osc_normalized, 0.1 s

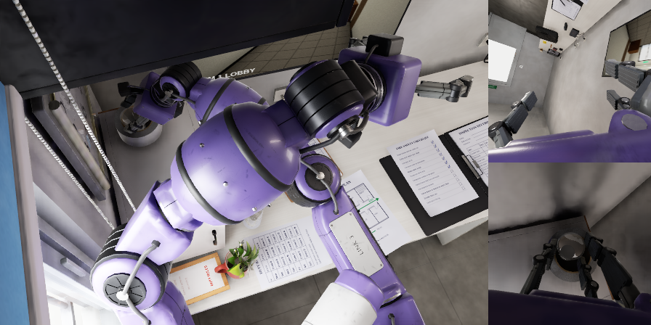R 766 194 484, 30 49 -82, 89 -46 5, 47. L 447 -249 902, 28 -85 -45, 78 48 -41, 128. Camera 152 141 1409, 40 -17 -90, -31 -95 4

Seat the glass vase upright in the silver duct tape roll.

[0.000, 0.000, 0.000, 0.000, 0.000, 0.000, 0.10, 0.000, 0.000, 0.000, 0.000, 0.000, 0.000, -1.00]
